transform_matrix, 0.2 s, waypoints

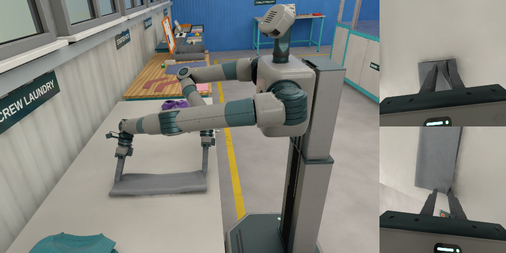R 383 15 832, 8 46 -88, 4 -89 -46, 33. L 810 60 833, 26 32 -91, 9 -95 -31, 31. Base. Camera 361 1100 1632, 7 -89 -46, -100 -4 -6
right matrix: 0.996 0.037 0.079 0.383 -0.003 -0.888 0.460 0.015 0.087 -0.458 -0.884 0.832; gripper: 0.033
left matrix: 0.961 0.087 0.264 0.810 -0.003 -0.946 0.324 0.060 0.278 -0.312 -0.908 0.833; gripper: 0.031
base: 0.000 0.000 0.000

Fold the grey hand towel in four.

right matrix: 0.996 0.035 0.083 0.383 -0.007 -0.887 0.461 -0.003 0.090 -0.460 -0.883 0.840; gripper: 0.039
left matrix: 0.959 0.090 0.267 0.808 -0.003 -0.944 0.330 0.037 0.282 -0.317 -0.905 0.838; gripper: 0.039
base: -0.001 0.000 0.000
